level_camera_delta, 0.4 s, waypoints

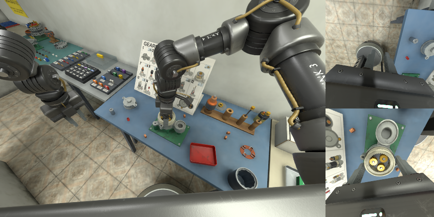R 17 464 327, 1 100 0, -7 0 -100, 86. L -342 421 274, 0 100 0, 65 0 76, 26. Base. Camera 563, 0 78 63, 100 0 0

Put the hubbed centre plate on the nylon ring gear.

R502486500500500500508 L500501499501500501500 B500500500
